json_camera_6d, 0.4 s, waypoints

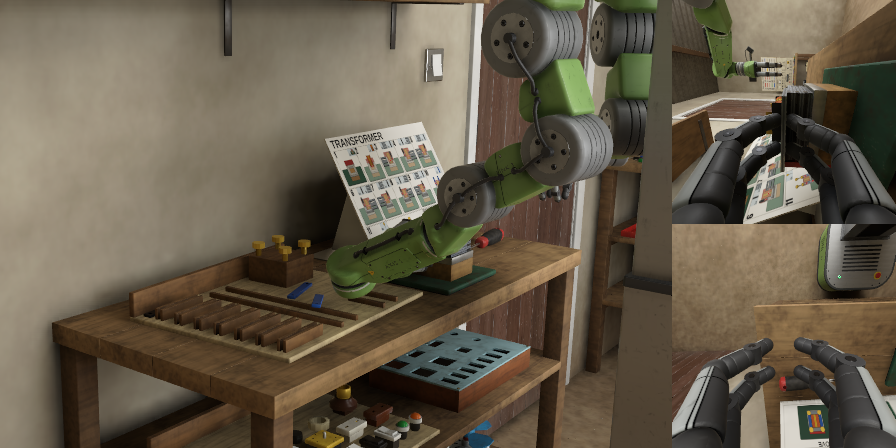R 494 -69 2143, -2 97 22, -60 17 -78, 22, tips 18 -19 147, 18 19 147, -18 19 147, -18 -19 146. L 177 32 1868, 60 -21 78, 0 97 26, 2, tips 19 9 146, 18 -10 147, -18 -10 147, -18 9 147. Base. Camera 536, 2 -97 -22
{"right": {"position": [0.494, -0.069, 2.143], "rotation": [0.800, 0.149, -0.581, -0.599, 0.168, -0.783], "gripper": 0.022, "thumb": [0.018, -0.019, 0.147], "index": [0.018, 0.019, 0.147], "middle": [-0.018, 0.019, 0.147], "ring": [-0.018, -0.019, 0.146]}, "left": {"position": [0.177, 0.032, 1.868], "rotation": [0.803, 0.151, -0.576, 0.003, 0.966, 0.258], "gripper": 0.002, "thumb": [0.019, 0.009, 0.146], "index": [0.018, -0.010, 0.147], "middle": [-0.018, -0.010, 0.147], "ring": [-0.018, 0.009, 0.147]}, "base": [0.000, 0.000, 0.000]}

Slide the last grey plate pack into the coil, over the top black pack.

{"right": {"position": [0.494, -0.069, 2.144], "rotation": [0.800, 0.149, -0.581, -0.599, 0.168, -0.783], "gripper": 0.023, "thumb": [0.018, -0.020, 0.146], "index": [0.018, 0.020, 0.147], "middle": [-0.018, 0.019, 0.147], "ring": [-0.018, -0.019, 0.147]}, "left": {"position": [0.178, 0.032, 1.868], "rotation": [0.803, 0.152, -0.576, 0.003, 0.966, 0.258], "gripper": 0.019, "thumb": [0.019, 0.018, 0.146], "index": [0.018, -0.020, 0.146], "middle": [-0.018, -0.019, 0.146], "ring": [-0.018, 0.019, 0.147]}, "base": [0.000, 0.000, 0.000]}
